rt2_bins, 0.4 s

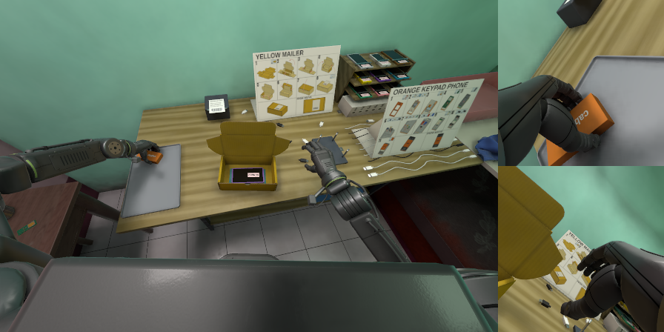R 455 -187 154, 68 18 -71, 69 18 70, 50, tips 12 8 105, 17 71 105, 3 71 105, -10 71 102, -23 73 92. L 546 427 18, 2 -1 -100, -97 26 -2, 43, tips 13 -10 104, 18 -66 105, 3 -66 105, -10 -66 102, -23 -65 92. Base. Head 1 57. Camera 122 2 610, 54 1 -84, 1 -100 0

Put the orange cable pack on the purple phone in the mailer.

0 128 128 128 128 128 128 96 128 128 128 128 128 128 128 128 128 128 128 128 128 128 128 123 118 153 128 128 132 165 128 128 128 128 128 128 128 128 128 128 128 128 128 128 128 128 128 128 128 128
